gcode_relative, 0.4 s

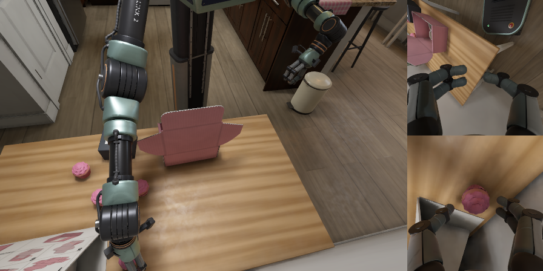R 509 -595 837, 8 -23 -97, 98 20 4, 77, tips 0 -48 146, 12 47 146, -12 47 146. L 303 221 976, 1 -58 -82, -1 82 -58, 26, tips 0 22 129, 12 -21 130, -12 -21 130. Base. Camera 650 -478 1506, -46 37 -81, 55 83 6

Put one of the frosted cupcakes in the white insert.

T1 G91 G1 X0.7 Y-0.1 Z-18.2
T2 G91 G1 X0.0 Y0.0 Z0.0 A0.0 B0.0 C0.0 S26.0
